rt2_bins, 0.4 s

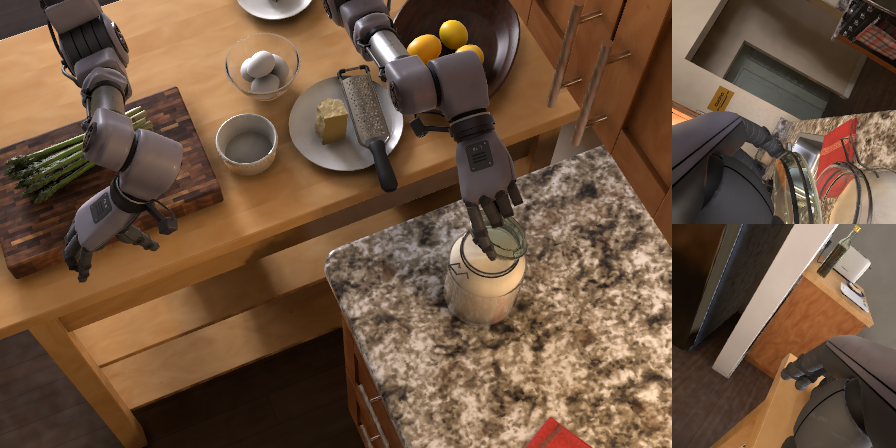R 591 -193 1030, 1 0 -100, 10 -99 0, 96, tips 15 -12 123, 26 105 124, 5 106 125, -16 106 122, -40 102 103. L 750 361 1122, 50 28 -82, -85 33 -41, 57, tips 15 1 125, 25 -97 125, 5 -45 63, -12 -43 55, -28 -40 51. Base. Camera 1344 2 2389, -46 10 -88, 26 96 -3

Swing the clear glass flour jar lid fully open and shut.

0 128 128 128 128 128 128 0 128 128 128 128 128 128 128 128 128 128 128 128 128 128 128 130 121 118 180 144 130 144 128 128 128 128 128 128 128 128 128 128 128 128 128 128 128 128 128 128
